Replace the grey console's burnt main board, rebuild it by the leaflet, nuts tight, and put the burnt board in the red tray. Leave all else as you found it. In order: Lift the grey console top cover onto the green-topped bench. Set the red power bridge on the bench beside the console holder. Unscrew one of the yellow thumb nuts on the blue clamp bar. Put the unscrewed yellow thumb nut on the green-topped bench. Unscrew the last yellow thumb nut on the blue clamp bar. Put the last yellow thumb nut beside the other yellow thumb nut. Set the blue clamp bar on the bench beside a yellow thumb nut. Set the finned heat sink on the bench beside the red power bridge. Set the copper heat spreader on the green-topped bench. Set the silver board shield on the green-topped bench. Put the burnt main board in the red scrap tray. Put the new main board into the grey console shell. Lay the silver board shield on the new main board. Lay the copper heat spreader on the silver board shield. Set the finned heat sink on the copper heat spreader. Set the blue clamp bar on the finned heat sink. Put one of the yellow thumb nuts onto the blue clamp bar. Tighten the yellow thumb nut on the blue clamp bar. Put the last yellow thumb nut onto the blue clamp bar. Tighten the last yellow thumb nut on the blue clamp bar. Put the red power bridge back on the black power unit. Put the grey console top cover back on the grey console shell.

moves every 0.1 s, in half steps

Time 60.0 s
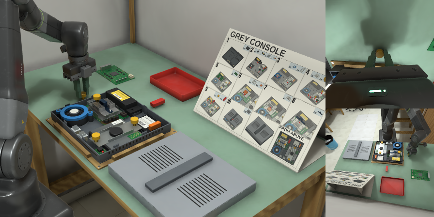C531 R429682575500600500566500575023e402566508

hold
R500496498
R500478498
R500458498
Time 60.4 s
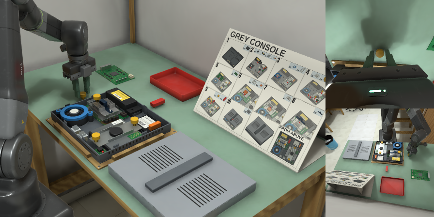C531 R428680575500600500566500575032e402565507

R500440498
R502432498500500500496
R503436495500508500500
R505450493500520500500
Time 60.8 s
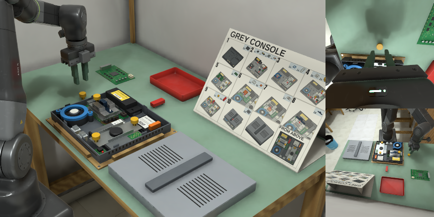C531 R429667575500600500568500573028e401562499

R508470489500540500500
R512484484500560500500
R517494477500578500500
R519498475500588500500
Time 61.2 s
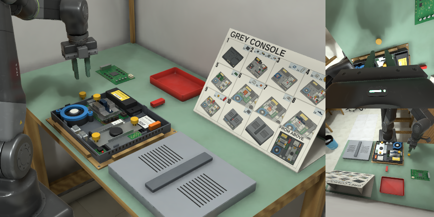C531 R431662572500600500593500537028e401561495

R520500473500592500500
R520500473500594500500
R520498475500594500500
R520500475500594500500
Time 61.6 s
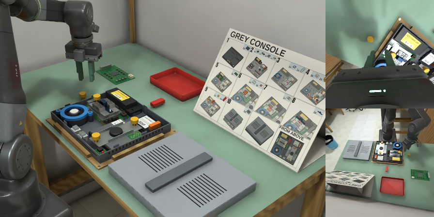C531 R436662566500600500594500467028e402560492

R520500473500594500500
R520498473500594500500
R519498475500592500500
R519500475500592500500
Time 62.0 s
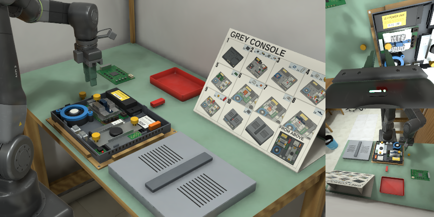C531 R440662560500600500549500413028e402560489

R519500477500584500500
R517500479500574500500
R512508484500558500500
R508516489500542500500
